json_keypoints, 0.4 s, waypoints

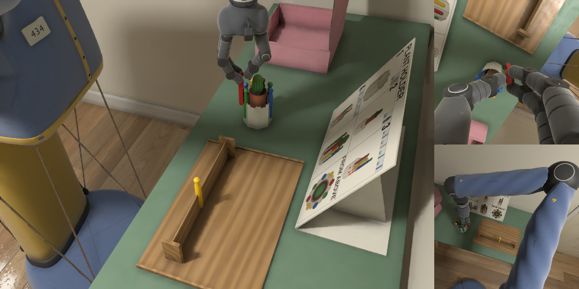R 599 62 209, -1 -1 -100, -95 -30 2, 1, tips 0 -12 176, 15 12 178, -15 11 178. Camera 790 -772 806, -22 68 -70, 96 26 -5
{"arm": {"points": [600.5, 62.8, 328.6, 608.7, 64.7, 208.5, 588.9, 58.6, 208.8], "thumb": [0.0, -12.1, 176.5], "index": [15.2, 11.6, 177.7], "middle": [-15.2, 10.6, 178.1]}}

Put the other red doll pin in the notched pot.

{"arm": {"points": [621.1, 93.7, 307.9, 629.2, 98.6, 187.9, 611.7, 88.9, 188.0], "thumb": [0.0, -11.2, 176.2], "index": [15.2, 10.1, 177.0], "middle": [-15.2, 8.9, 177.3]}}
